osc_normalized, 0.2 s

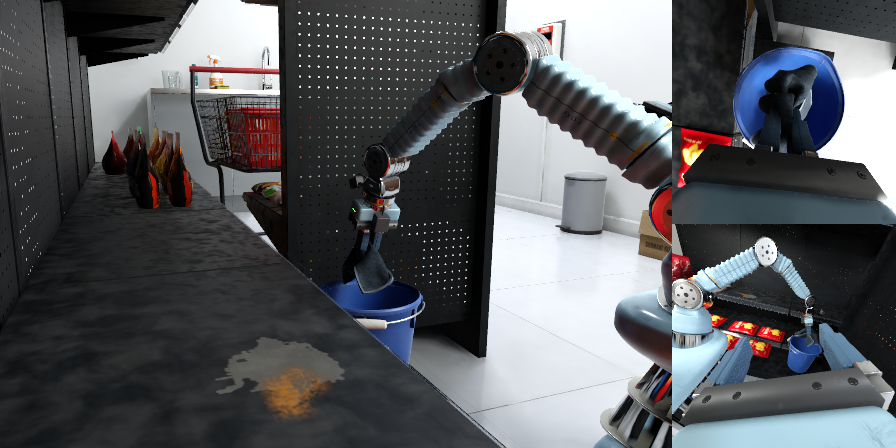R 465 -116 608, -11 99 -9, 92 13 37, 94. L 625 463 323, 32 6 -94, -1 -100 -6, 15. Camera -447 944 618, 92 -35 -19, -36 -93 0

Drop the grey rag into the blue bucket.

[0.000, 0.000, 0.000, 0.000, 0.000, 0.000, -1.00, 0.020, -0.014, -0.239, 0.000, 0.000, 0.000, 0.83]
